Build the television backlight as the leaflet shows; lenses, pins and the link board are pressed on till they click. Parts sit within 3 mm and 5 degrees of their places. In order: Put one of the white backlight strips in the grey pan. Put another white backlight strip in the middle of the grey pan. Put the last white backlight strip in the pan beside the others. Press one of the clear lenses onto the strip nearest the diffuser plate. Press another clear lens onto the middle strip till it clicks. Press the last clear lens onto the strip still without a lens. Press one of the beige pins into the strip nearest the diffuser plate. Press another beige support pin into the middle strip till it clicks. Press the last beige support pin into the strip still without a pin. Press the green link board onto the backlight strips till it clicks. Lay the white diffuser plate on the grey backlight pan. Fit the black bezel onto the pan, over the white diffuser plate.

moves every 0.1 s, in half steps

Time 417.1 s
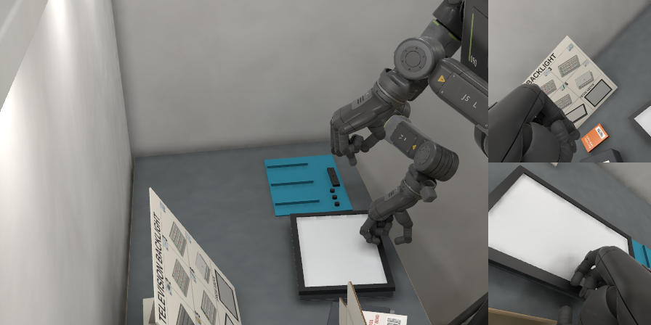C527 R566749627504600495401505516017t517524606i517569608m506543574r490541566l478539559e574701704 L540665570500600500599500490000t521456580i518452625m506457574r490460566l478461560e621651527

R494486502
R490476501
R490466501
R492466503
hold
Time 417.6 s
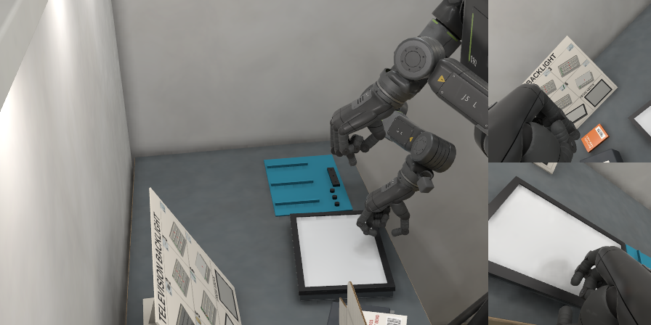C527 R564743627504600495401505516017t517524606i517569608m506543574r490541566l478539559e572700704 L540665570500600500599500490000t521456580i518452625m506457574r490460566l478461560e621651527

hold
hold
R500456502t500497500i500503500e487484491
R500412500t498492501i499508500e473470484
R500384498t497487507i498513507e440426474
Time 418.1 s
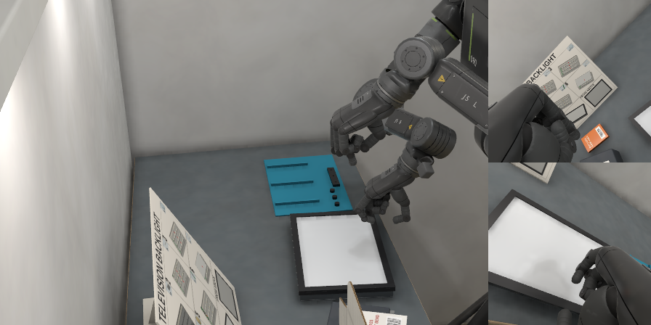C527 R564733627504600494401505516025t516519607i516575608m506543574r490541566l478539559e570697703 L540665570500600500599500490000t521456580i518452625m506457574r490460566l478461560e621651527

R500390500t498489508i498512508e416384470
R500406502e418372474
R500428504t499497503i500502502e443398480
R502460504t500499501e473444488
hold
